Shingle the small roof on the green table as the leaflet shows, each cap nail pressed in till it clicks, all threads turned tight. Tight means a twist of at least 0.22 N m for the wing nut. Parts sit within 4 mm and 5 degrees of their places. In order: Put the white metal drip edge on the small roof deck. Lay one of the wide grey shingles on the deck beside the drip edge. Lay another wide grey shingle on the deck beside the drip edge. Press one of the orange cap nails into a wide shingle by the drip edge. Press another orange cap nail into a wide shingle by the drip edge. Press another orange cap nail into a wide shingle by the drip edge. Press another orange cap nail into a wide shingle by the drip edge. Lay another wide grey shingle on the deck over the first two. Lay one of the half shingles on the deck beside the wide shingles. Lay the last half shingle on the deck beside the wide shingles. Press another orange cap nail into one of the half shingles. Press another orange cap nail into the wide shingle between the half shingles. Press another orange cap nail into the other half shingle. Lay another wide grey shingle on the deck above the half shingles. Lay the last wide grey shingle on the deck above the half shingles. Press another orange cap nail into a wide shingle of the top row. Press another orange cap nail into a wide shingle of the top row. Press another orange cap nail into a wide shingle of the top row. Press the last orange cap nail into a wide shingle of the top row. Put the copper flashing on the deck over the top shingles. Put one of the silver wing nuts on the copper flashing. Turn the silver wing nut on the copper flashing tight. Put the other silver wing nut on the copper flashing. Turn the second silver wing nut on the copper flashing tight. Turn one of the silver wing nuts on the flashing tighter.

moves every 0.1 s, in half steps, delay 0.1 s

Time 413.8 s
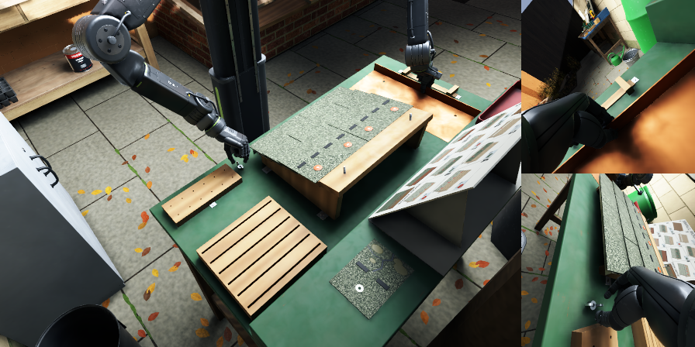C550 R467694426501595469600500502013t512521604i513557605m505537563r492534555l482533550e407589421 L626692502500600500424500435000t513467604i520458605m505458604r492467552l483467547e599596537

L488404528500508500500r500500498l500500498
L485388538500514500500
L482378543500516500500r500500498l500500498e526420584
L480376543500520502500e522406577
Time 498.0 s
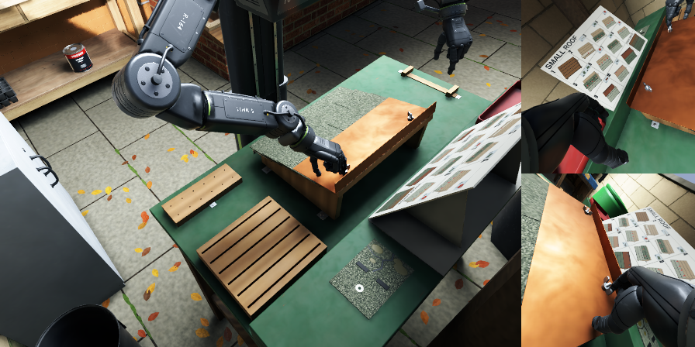C550 R528668389513598484599486496029t513513605i510572605m505536562r492534556l482533550e442585372 L615646463499600500482500598041t513497604i513424605m505464562r492466555l482468550e613567554

Ri506472495
Ri506471495
Ri506470494
Ri506469494
Ri506468493
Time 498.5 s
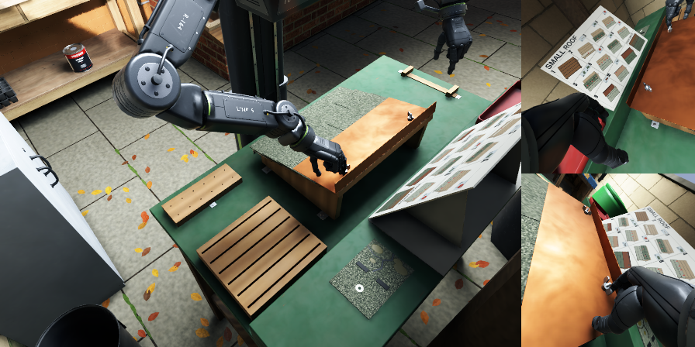C550 R528668389513598484599486496028t513513605i510571605m505536562r492534556l482533550e442586372 L615646463499600500482500598041t513497604i513424605m505464562r492466555l482468550e613567554

R491502521i506467493
R493500513i506466492
R491500512
R488502518
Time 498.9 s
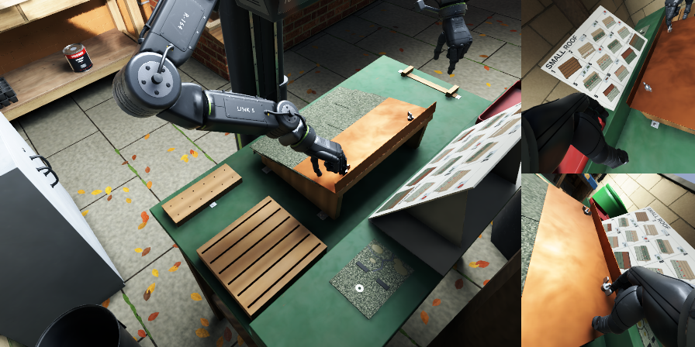C550 R529668388513598485599486497026t513513605i511568605m505536562r492534556l482533550e442585372 L615646463499600500482500598041t513497604i513424605m505464562r492466555l482468550e613567554

R485504521
hold
Ri506470492
R485504521
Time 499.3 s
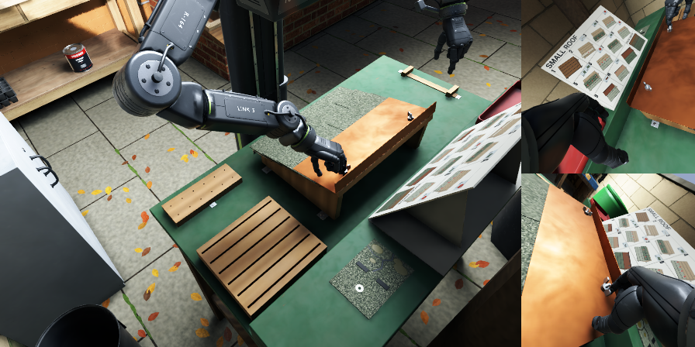C550 R529668388513598484599486497026t513513605i511568605m505536562r492534556l482533550e442585372 L615646463499600500482500598041t513497604i513424605m505464562r492466555l482468550e613568554

hold
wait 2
R488504518
hold
R487504522
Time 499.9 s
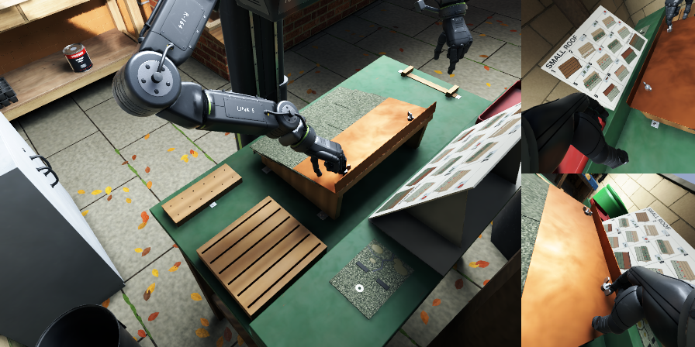C550 R529668388513598484599486497026t513513605i511568605m505536562r492534556l482533550e442585372 L615646463499600500482500598041t513497604i513424605m505464562r492466555l482468550e613567554

R486504526
R486504528
hold
hold
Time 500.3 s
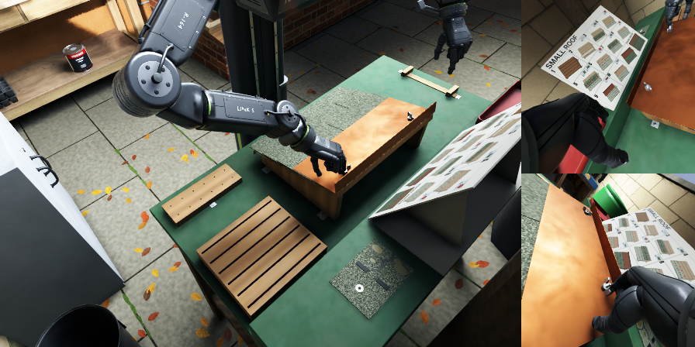C550 R529668389513598484599486497026t513513605i511568605m505536562r492534556l482533550e442585372 L615646463499600500482500598041t513497604i513424605m505464562r492466555l482468550e613568554

R486504526i507469492
hold
hold
hold
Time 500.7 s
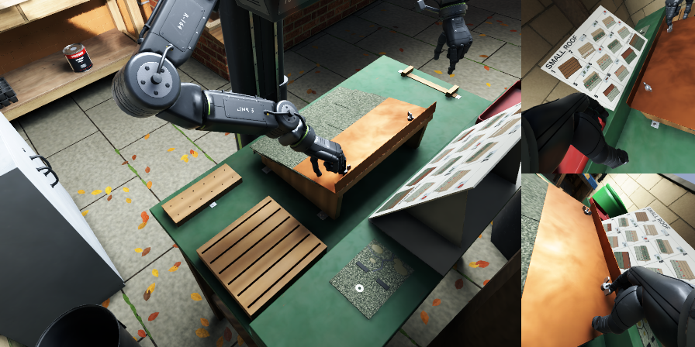C550 R529668388513598484599486496027t513513605i512568606m505536562r492534556l482533550e442585372 L615646463499600500482500598041t513497604i513424605m505464562r492466555l482468550e613567554

R488504524 L489500502498504498500t500497500i500503500
R491504523 L480502498497510497500t500494500i500506500
R496502518 L464508488495520495500
R499500512 L451514481494528492500t500495500i500506500
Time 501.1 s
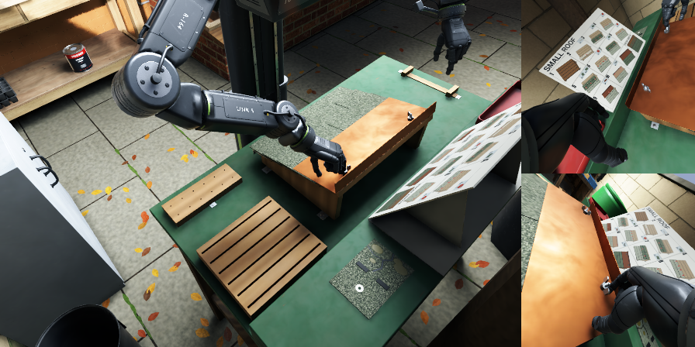C550 R529668388513598484599486496026t513513605i514567606m505536562r492534556l482533550e442585372 L613646461501600499487501599034t513493604i513429605m505464562r492466555l482468550e613569553

R502494509 L441518472494536488500i500505500
R502486509i502473491 L436520467492540488500t500497500i500504500
R497470512i500475491 L432522466492542488500t500501500i500501500
R491450512502496502500t500498500i499479492e496462491 L430522466492542488500t500492499i500508499m500500499
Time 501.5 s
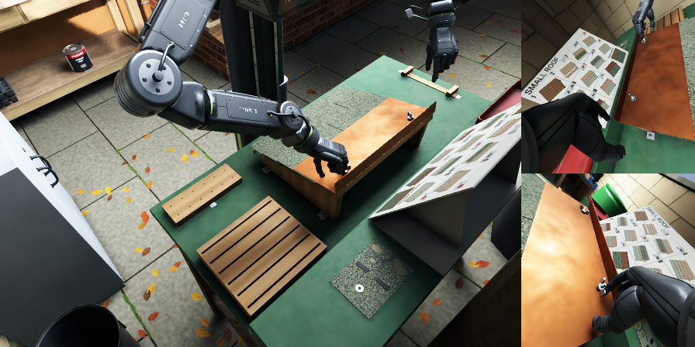C550 R531666387512598485599487497021t513513605i519558605m505536562r492534556l482533550e443584371 L603650455506600495509505599029t513490604i513434605m505464562r492466555l482468550e615575548

R476434505503502503500t500492500i500489496 L430522466492542488500t500498500i500501500m501500500
R462430487507510504500t500490500i501507502 L434522467492540488500t500493500i500506500m501500500
R446436457513520507500i498527507 L446532465492536490500t500501501i500497501m500500501
R435444432516528510500i496527504 L460544467494530492500t500501500
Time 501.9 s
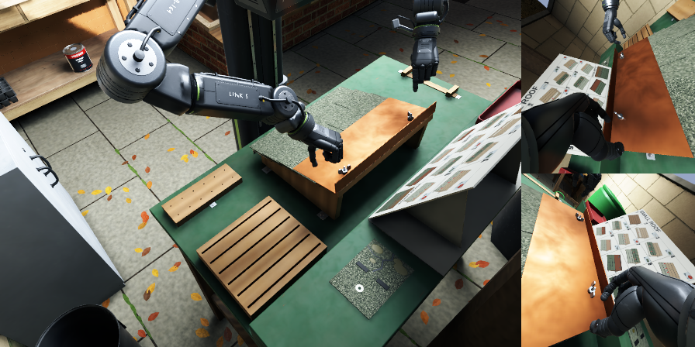C550 R523654384509599489599490490033t512504605i518562606m505536562r492534556l482533550e437575372 L591655449512598487535508593022t513485605i513437606m506464562r492466555l482468550e617583541

R426450420520534513500i496519501 L476554472497520495500i500496500e505538460
R423454421520534513500i496509499 L487558483
R436460438516530510500 L498554491
R452470457511522507500 L501546496
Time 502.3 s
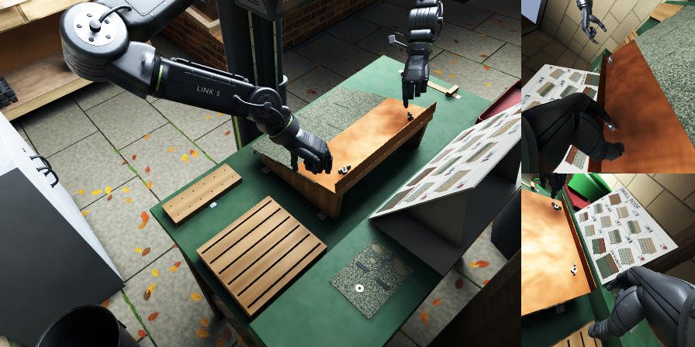C550 R513647372502600497596498472040t512503605i514575605m505536562r492534556l482533550e424567379 L589664445512598486541508591025t513487604i513434605m505464563r492466555l482468550e617590535

R472484477 L504534499
L504522499
L510510502
L513504505
